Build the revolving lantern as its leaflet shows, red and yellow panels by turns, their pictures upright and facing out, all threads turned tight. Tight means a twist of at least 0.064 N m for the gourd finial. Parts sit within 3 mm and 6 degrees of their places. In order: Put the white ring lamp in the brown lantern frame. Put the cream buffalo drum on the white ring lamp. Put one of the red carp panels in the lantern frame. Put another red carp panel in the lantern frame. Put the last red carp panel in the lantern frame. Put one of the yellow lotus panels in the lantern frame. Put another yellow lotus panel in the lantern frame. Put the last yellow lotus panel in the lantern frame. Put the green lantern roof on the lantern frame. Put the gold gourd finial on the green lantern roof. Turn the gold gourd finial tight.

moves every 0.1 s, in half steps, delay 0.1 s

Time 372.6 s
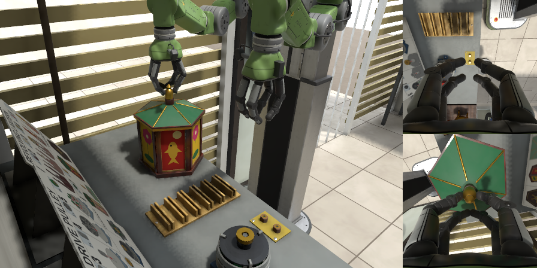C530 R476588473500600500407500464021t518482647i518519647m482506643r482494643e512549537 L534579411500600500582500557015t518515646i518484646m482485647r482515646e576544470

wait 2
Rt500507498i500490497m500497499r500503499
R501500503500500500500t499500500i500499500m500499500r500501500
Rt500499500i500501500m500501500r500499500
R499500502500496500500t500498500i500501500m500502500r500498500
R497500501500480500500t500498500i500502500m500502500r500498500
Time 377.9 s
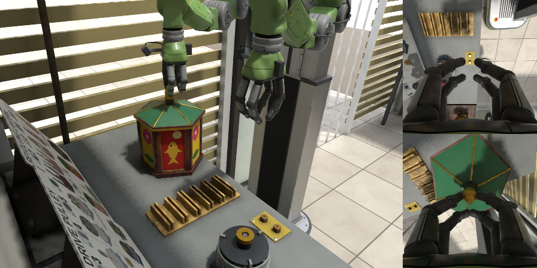C530 R482588469500600501502499600021t518482646i518518646m482506642r482494642e514546536 L534579411500600500582500557015t518515646i518484646m482485647r482515646e576544470

R495500487499614502500e493504483 Le498498499
R493498488500614500500e490498484
R489498490500616500500
R487500491499616502500e489500486
R485500495499614502500e491496491
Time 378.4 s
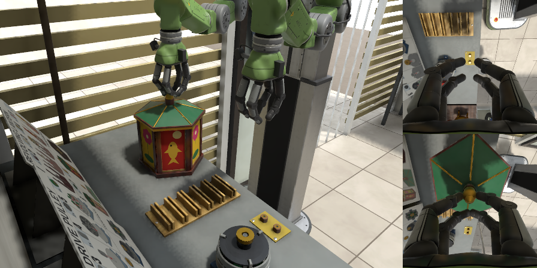C530 R480588465500600501584499555021t518482646i518518646m482506642r482494642e511547531 L534579411500600500582500557015t518515646i518484646m482485647r482515646e576544470

R485498499500614500500e490502493 Le498498499
R485498504500614500500e489502495
R484498505499614502500e492500498
R486500511499614502500e494500504
R487500514499616502500e494504504
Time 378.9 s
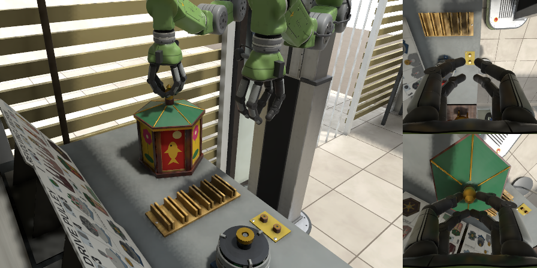C530 R475588465500600501589500454020t518482646i518518646m482506642r482494642e509547531 L534579411500600500582500557015t518515646i518484646m482485647r482515646e576543470

R490500515500616500500e495502506
R493500519500614500500e498502508
R496500518500608500500e501500512
R498498517500598500500e502500510
R502498514500580500500e503500508
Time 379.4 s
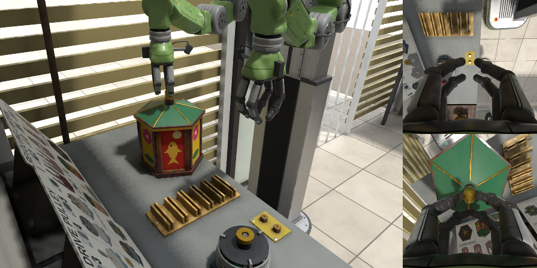C530 R473588469500600500505500400020t518481646i518518646m482506642r482494642e509547533 L534579411500600500582500557015t518515646i518484646m482485647r482515646e576543470

R503500513499564502500e503502508
R504500511500556500500e504500506
R505498509500550500500e503502504
R505498509500546500500e503500504
R505498507500546500500e503500504
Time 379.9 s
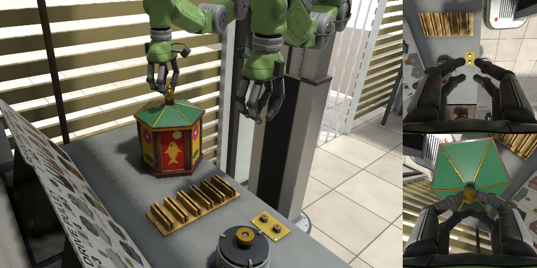C530 R473588471500600500447500415020t518482646i518518646m482506642r482494642e510548535 L534579411500600500582500557015t518515646i518484646m482485647r482515646e576543470

R505500507500546500500e503502504
R507500508500546500500
R507498508500546500500
R508500506500546500500
R508500506500546500500
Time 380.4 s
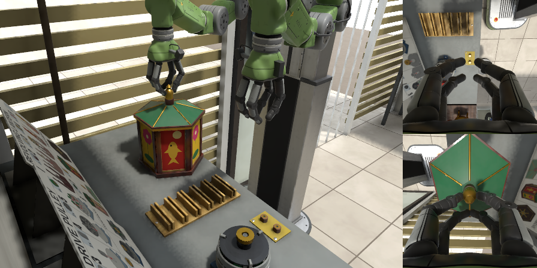C530 R475588473500600500418500442020t517482646i518518646m482506642r482494642e511549536 L534579411500600500582500557015t518515646i518484646m482485647r482515646e576543470

R508500506500544500500
R505500503500526500500
hold
R500500504502502501500
Ri499477491
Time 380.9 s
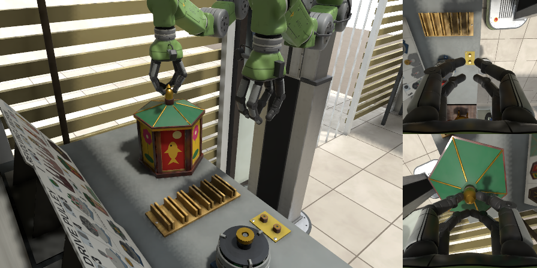C530 R476588473500600500407500464019t517483646i518518646m482506642r482494642e511551536 L535579411500600500582500557015t518515646i518484646m482485647r482515646e576543470

R501502503500500500500i499477491
Rt501515494i499477491
Ri499478490
Ri499477490
Rt501511496i499483494m500493497r500508497
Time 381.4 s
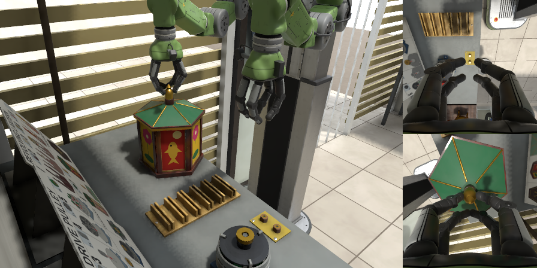C530 R476588473500600500407500464020t518482646i518519646m482506643r482494643e511551536 L535579411500600500582500557015t518515646i518484646m482485647r482515646e576543470

Rt500504499i500494498m500497499r500503499
Rt500499500i500501500m500501500r500499500
Rt500499500i500501500m500501500
R500500504t500498500i500501500m500502500r500498500
R500490504t500498500i500502500m500502500r500498500
R501478503t500494500i500505500m500508501r500492501
R501462503t500488501i500511500m500518503r500482503
R498450504t501488500i500511500m500521503r500479503
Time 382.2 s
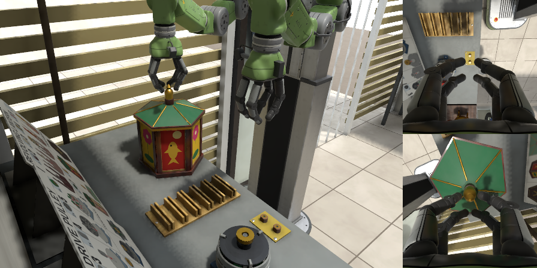C530 R476584473500600500407500464035t518474646i518525647m482515644r482485644e511547536 L534579411500600500582500557015t518515646i518484646m482485647r482515646e576543470

R486450506500496500500t501493500m500516502r500484502
R468454511500494500500m500510501r500491501
R438462518500490500500r500495501
R414468525500486500500
R399472529500484500500
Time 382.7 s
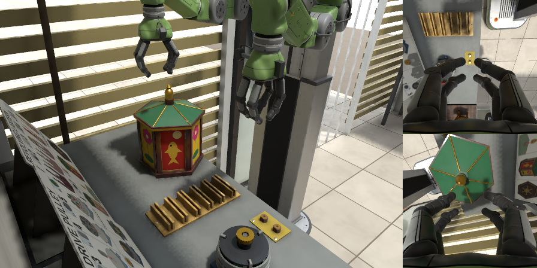C530 R463572476500600500410500457050t519467646i518533647m482532646r482468647e505537535 L535579411500600500582500557015t518515646i518484646m482485647r482515646e576543470

R398476530500482500500
R411480528499484502500e450470493
R431484522499488502500
R452490516
R470492512499496502500
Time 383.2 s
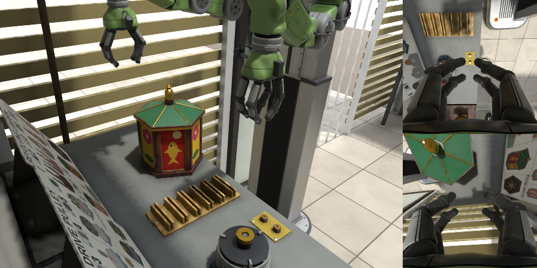C530 R440568482501600500415501447050t519467646i518533647m482532646r482467647e493530533 L534579411500600500582500557015t518515646i518484646m482485647r482515646e577543470

R480494508
R488498505
hold
hold
hold
hold
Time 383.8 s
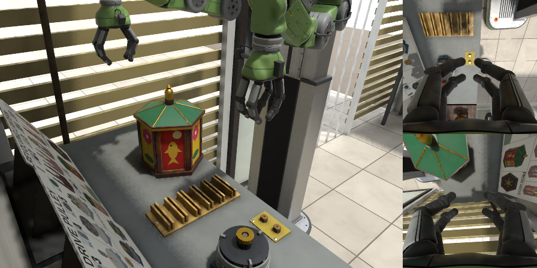C530 R438568482500600500416500446050t519467646i518533647m482532646r482467647e491529532 L534579411500600500582500557015t518515646i518484646m482485647r482515646e577543470

hold
R504496502
hold
hold
hold
hold
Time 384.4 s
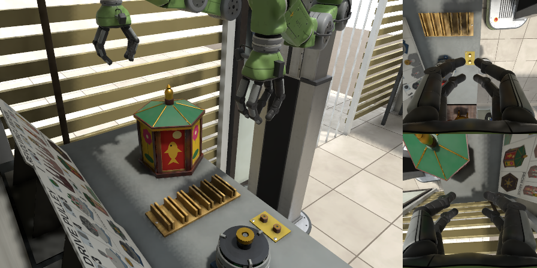C530 R438567482500600500416500446050t519467646i518533647m482532646r482467647e492529532 L534579411500600500582500557015t518515646i518484646m482485647r482515646e577543470

hold
hold
hold
hold
hold
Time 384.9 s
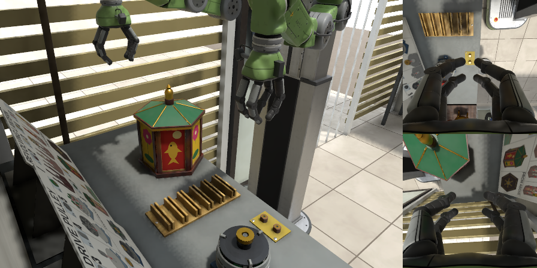C530 R438567482500600500416500446050t519467646i518533647m482532646r482467647e492529533 L534579411500600500582500557015t518515646i518484646m482485647r482515646e577543470

done
